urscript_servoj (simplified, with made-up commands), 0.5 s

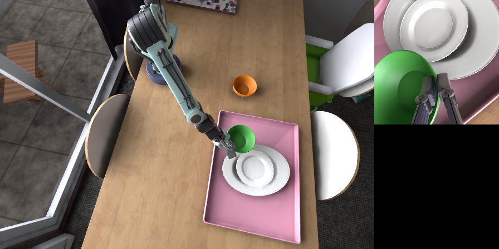R joints 73 51 24 99 -11 7 -25, 360 -354 854, 61 -11 -78, -46 -86 -24, 4. Camera 217 -499 1466, -6 32 -95, 98 20 0
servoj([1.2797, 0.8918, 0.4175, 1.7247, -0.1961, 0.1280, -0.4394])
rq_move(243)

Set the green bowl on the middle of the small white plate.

servoj([1.0924, 1.1179, 0.4170, 1.2227, 0.0360, 0.2346, -0.1655])
rq_move(254)
